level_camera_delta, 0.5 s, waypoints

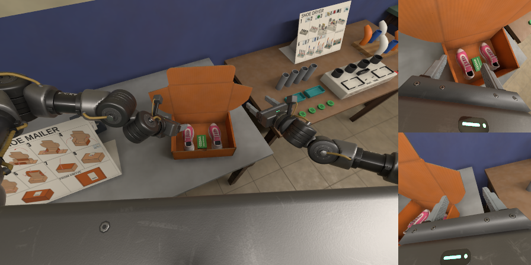R 242 546 444, -39 31 87, 91 0 41, 80. L -96 571 362, 33 76 56, 89 -5 -46, 80. Base. Camera 762, 0 87 49, 100 0 0

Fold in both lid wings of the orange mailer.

R479489504500500499500 L437483509531489491500 B500500500
